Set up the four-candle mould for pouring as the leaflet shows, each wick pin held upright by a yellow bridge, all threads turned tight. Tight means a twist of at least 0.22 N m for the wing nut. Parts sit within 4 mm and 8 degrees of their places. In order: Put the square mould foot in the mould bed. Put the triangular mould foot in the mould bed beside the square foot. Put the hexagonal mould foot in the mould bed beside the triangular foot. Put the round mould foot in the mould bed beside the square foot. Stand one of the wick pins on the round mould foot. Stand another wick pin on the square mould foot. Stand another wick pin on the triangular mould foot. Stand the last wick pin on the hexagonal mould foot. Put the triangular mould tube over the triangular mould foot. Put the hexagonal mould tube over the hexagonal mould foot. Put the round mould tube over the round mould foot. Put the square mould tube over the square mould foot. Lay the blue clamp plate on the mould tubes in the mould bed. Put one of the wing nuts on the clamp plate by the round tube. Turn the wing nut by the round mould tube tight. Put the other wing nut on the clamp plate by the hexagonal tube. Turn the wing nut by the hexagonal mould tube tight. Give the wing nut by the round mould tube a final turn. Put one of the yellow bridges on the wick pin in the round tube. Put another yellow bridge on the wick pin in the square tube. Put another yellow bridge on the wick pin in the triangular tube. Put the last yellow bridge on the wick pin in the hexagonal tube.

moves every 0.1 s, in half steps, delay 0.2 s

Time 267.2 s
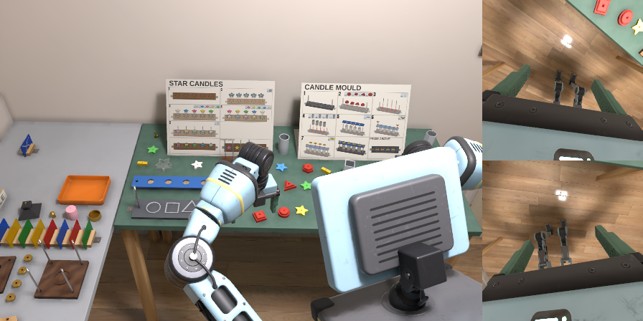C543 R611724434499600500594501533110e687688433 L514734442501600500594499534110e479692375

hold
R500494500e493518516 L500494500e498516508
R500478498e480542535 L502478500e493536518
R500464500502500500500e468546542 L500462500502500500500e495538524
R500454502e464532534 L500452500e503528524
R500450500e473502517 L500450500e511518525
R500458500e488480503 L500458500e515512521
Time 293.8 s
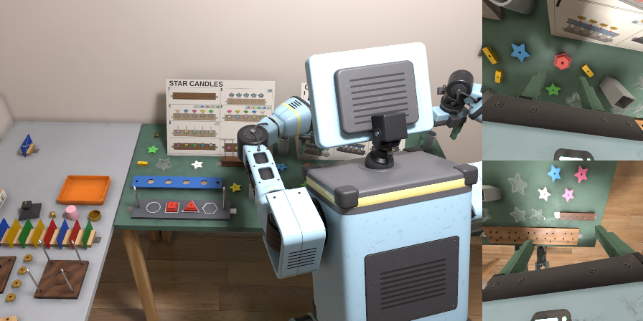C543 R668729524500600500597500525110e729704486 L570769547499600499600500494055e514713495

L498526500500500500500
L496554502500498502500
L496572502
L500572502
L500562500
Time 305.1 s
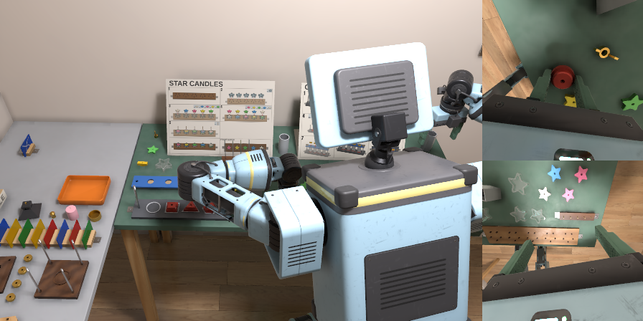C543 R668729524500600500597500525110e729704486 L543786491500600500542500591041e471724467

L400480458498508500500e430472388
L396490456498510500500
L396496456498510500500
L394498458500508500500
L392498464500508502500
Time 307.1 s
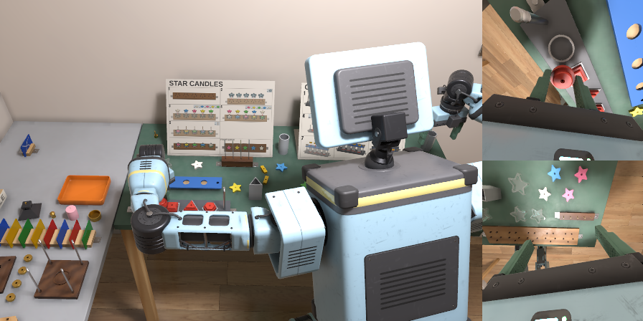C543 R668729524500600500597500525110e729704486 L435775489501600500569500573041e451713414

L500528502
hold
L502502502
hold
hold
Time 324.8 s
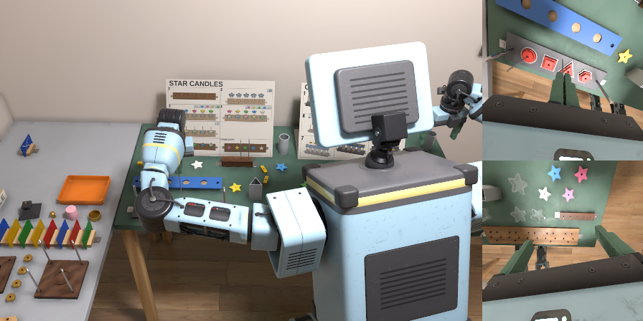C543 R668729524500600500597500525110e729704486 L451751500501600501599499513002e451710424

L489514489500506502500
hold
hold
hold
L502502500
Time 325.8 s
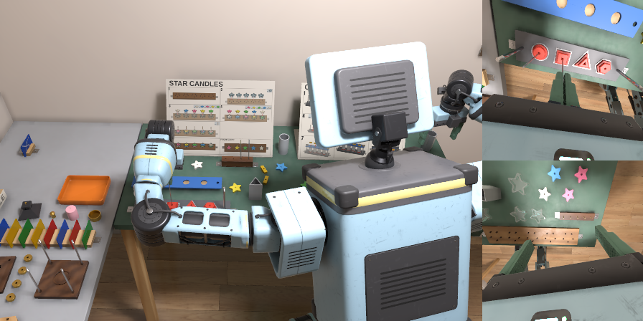C543 R668729524500600500597500525110e729704486 L446755492500600500600500501002e451711416

L500510502
L500512502
L500512500
L500510498
L500510500
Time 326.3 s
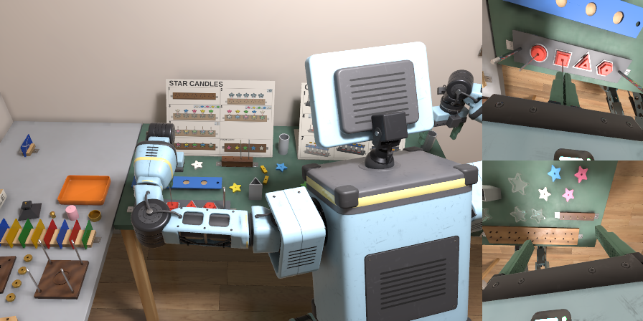C543 R668729524500600500597500525110e729704486 L446757492500600500600500501002e451711416

L500510500
L500508500
hold
hold
L500500500
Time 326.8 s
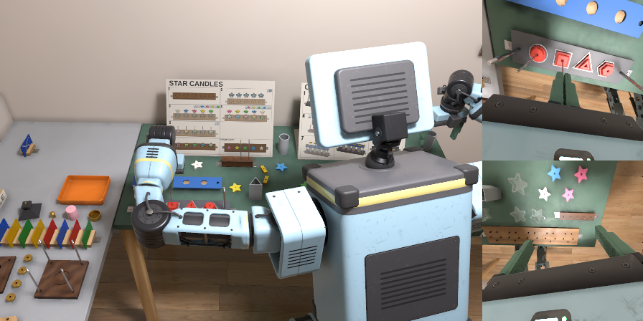C543 R668729524500600500597500525110e729704486 L446759492500600501600500501002e451712416

hold
hold
hold
L500500500500500500513
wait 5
L500492500
L500472500
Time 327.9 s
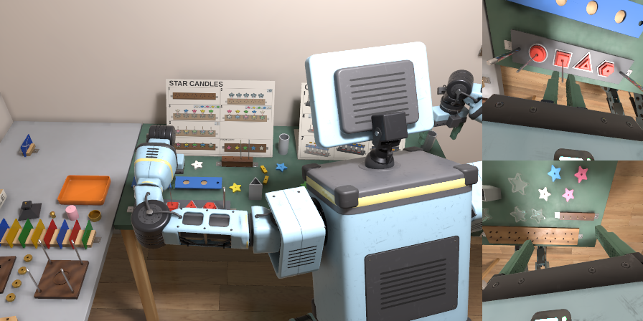C543 R668729524500600500597500525110e729704486 L446759492500600500600500501015e451712416

L504458506500498500500
L515466517500492500500
L532482532500484500500
L551494551500476500500
L564500566498468500500
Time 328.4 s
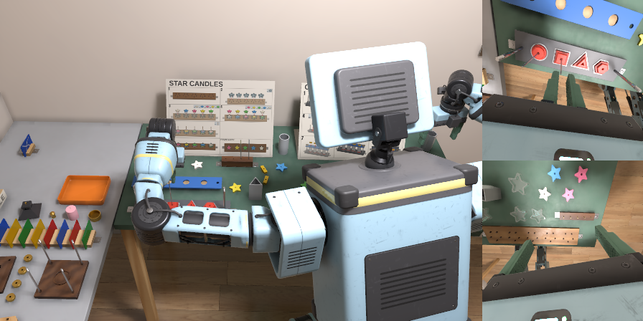C543 R668729524500600500597500525110e729704486 L447753494500600501600500503015e451711418

L570502570498464500500
L572502572500464500500e516496573
L570502572502464500500
L572502572502464500503
L570502572500464498500
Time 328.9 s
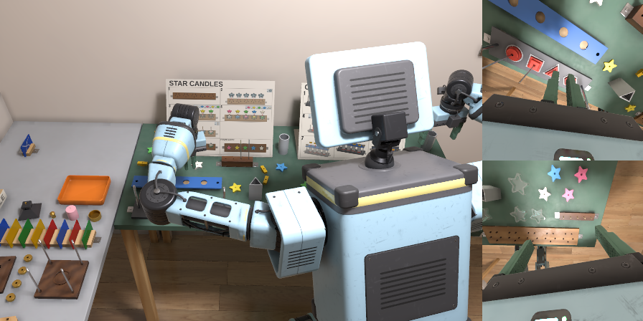C543 R668729524500600500597500525110e729704486 L462752508500600500596500528015e454711436

L570502572500464498500
L572502572500464500500
L572504570500466500500e546494575
L572504570500466500500
L570502572502464500500
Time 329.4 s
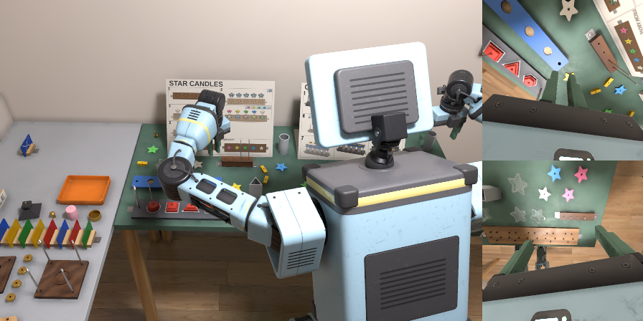C543 R668729524500600500597500525110e729704486 L483753530501600500579500561018e463711457

L568502570502464500500
L561502561500470500500
L547500547500478500500
L530500530502484500500
L513500513
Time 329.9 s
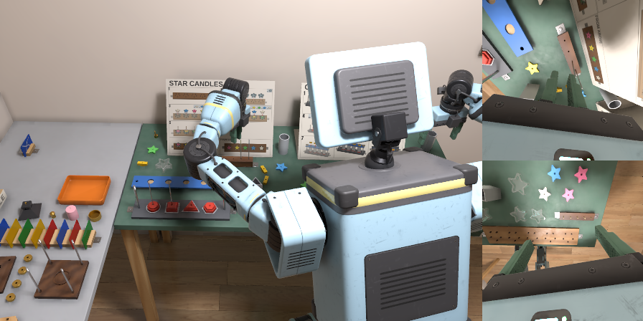C543 R668729524500600500597500525110e729704486 L501753549501600499556500583018e479710477

hold
hold
L498518502500500502500
L498536502
L498544500e496514496
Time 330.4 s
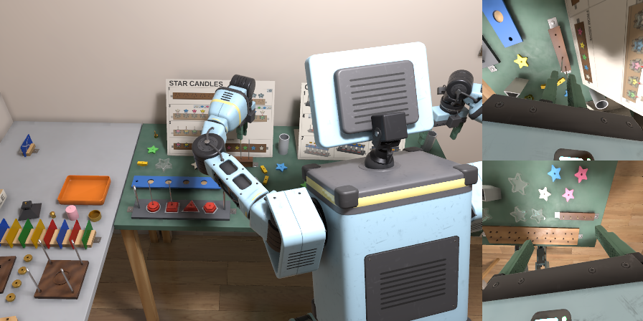C543 R668729524500600500597500525110e729704486 L505753553501600500550500587018e483710480

L498536500
L498522500
L500508500
hold
L500498500500502500482
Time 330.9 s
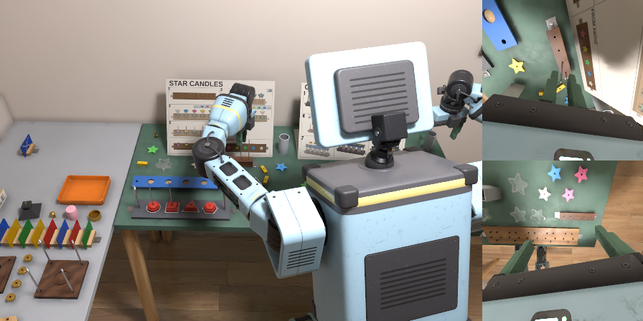C543 R668729524500600500597500525110e729704486 L504762553500600500549500587018e482713480

L500500500
hold
hold
hold
hold
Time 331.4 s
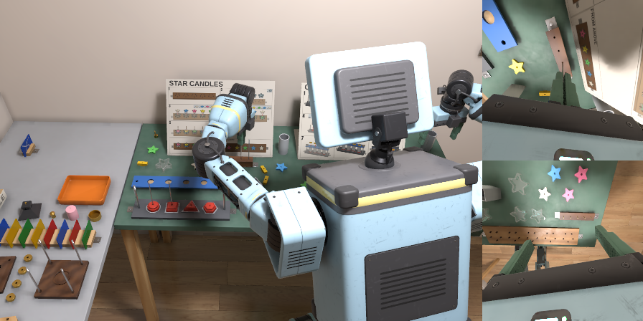C543 R668729524500600500597500525110e729704486 L504762553500600500550500586002e482713480

L500486500
L500472500
L500454500
L498448496
L491458485500506500500
L476476469500516500500
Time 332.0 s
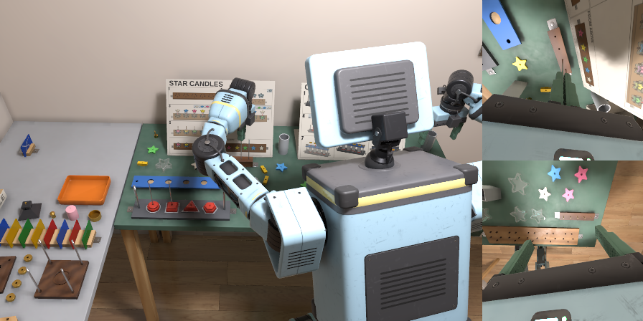C543 R668729524500600500597500525110e729704486 L504755553500600500550500586002e483711480

L455490439500530500500
L437496414500542500500e424500424
L427500400498550500500e419502403
L426502398498552500500e428504398
L426502398498552500500
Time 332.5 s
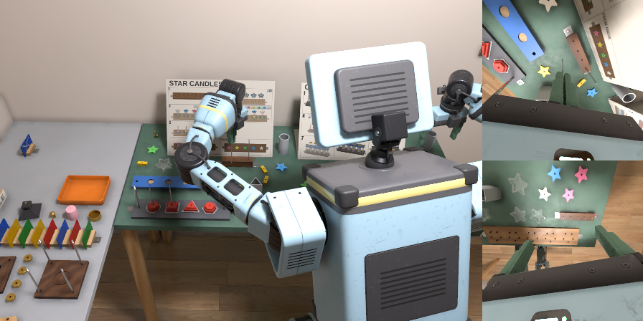C543 R668729524500600500597500525110e729703486 L496750541499600501567500574002e471709469

L426500396498552500500
L426504396498552500500
L426502398498552500500
L429502402498548500500
L435502410498544500500
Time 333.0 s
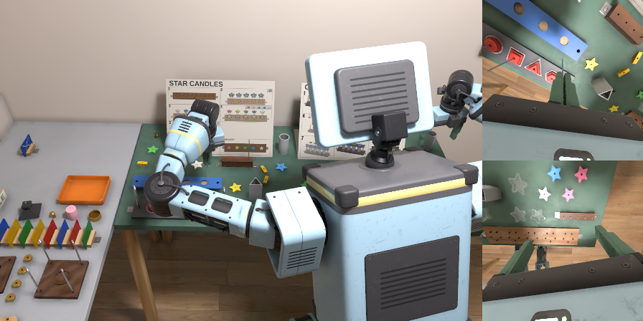C543 R668730524500600500597500525110e729703486 L474751510499600501596500529002e455710440

L453510437500532500500
L476518467500518500500
L491514487
hold
L500500500
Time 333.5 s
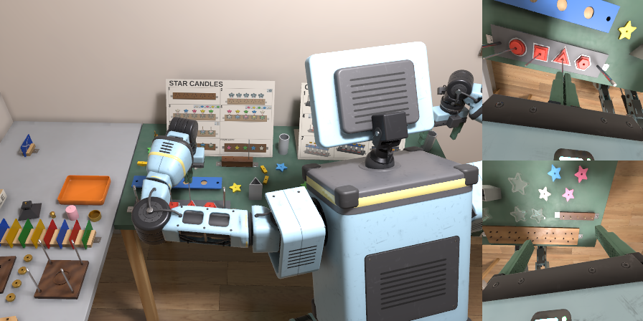C543 R668729523500600500597500525110e729703486 L462753493500600501600500500002e451711418

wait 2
L500504500
L502508498498500500500
L502512498
L502512498
L500512500
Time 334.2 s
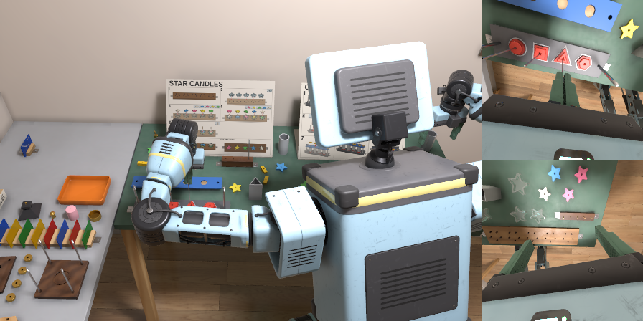C543 R668729524500600500597500525110e729703486 L462754492500600500600500500002e451711417

L500510500
L500510500
L500510500
L500512500
L500512500
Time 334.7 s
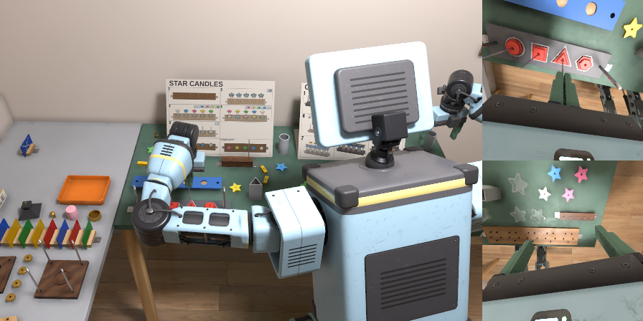C543 R668729524500600500597500525110e729703486 L462757492500600500600500500002e451712417

L500510500
L500510500
hold
L500506500500500498500
hold
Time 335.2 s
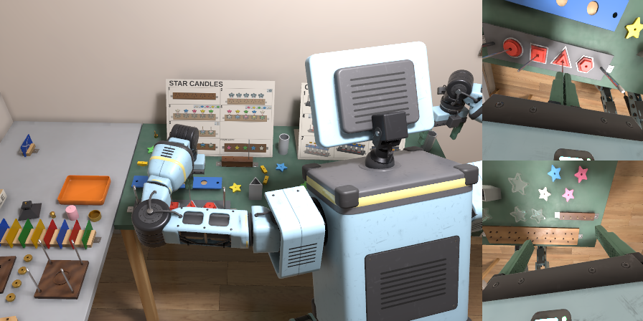C543 R668729524500600500597500525110e729703486 L462759492500600500600500500002e451712417

hold
L500500500500500500500
hold
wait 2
L500500500500500500513
hold
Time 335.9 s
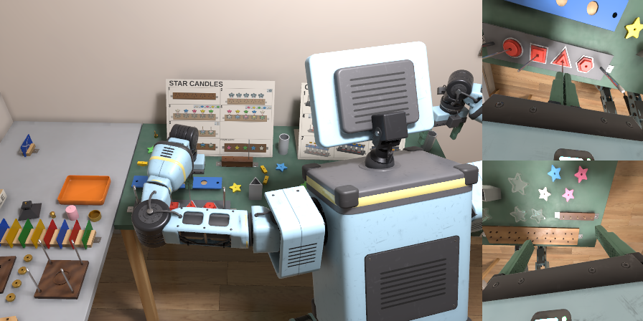C543 R668729524500600500597500525110e729703486 L462759492500600500600500500002e451713417

hold
hold
hold
L500482500
L502462500
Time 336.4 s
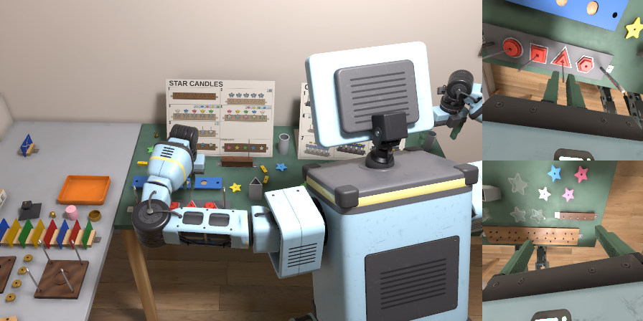C543 R668729524500600500597500525110e729703486 L462760492500600500600500500015e451713417

L509460511
L521474525
L539488550
L558498569
L568502580
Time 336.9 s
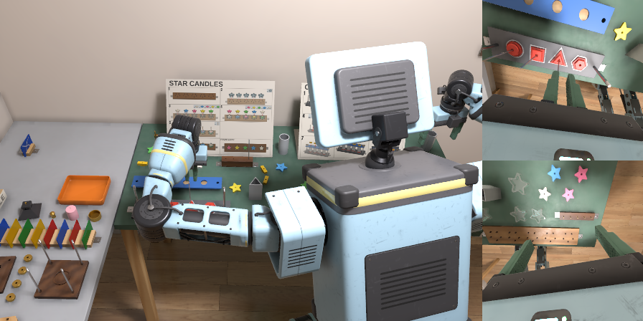C543 R668729523500600500597500525110e729703486 L465752496500600500600500500015e451712421

L570502582e525500596
L570502582e531498594
L570502582502500500503e537498592
L570504582
L570502582
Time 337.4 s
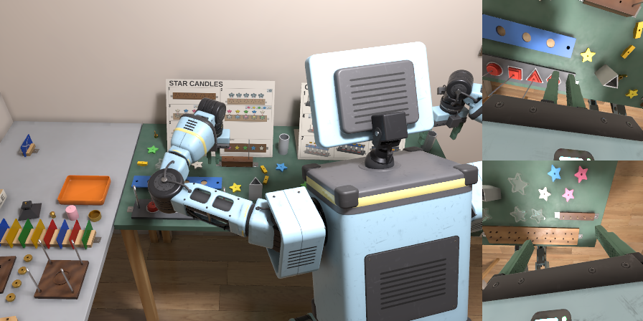C543 R668729524500600500597500525110e729704486 L481752516500600499600500500015e457712445

L570502582
L570502582
L568502580
L566502578e570490570
L553502563
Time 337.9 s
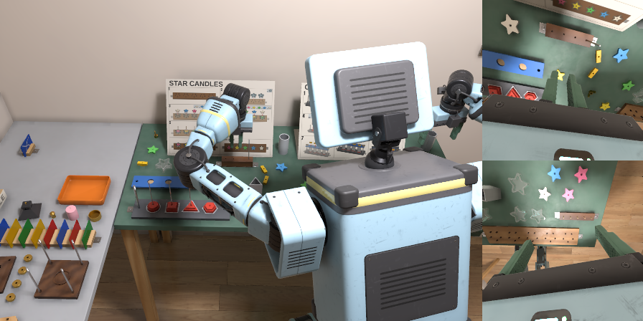C543 R668729524500600500597500525110e729704486 L502753540500600500600500500018e471712469

L537500546
L519502523
L506500508
hold
hold
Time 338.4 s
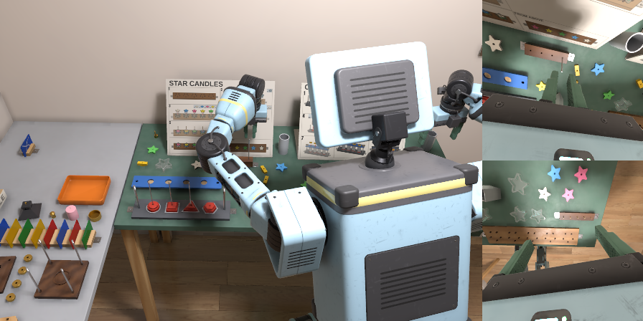C543 R668730524500600500597500525110e729703486 L512753553500600500600500500018e485711482

L500518500
L500536500
L500544500
L500536500500498500500
L500522500
hold
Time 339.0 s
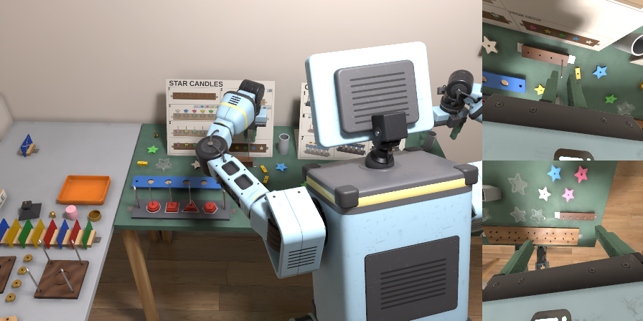C543 R668729524500600500597500525110e729703486 L512759553500600500600500500018e485714482

hold
L500500498500500500482
hold
L500500500
hold
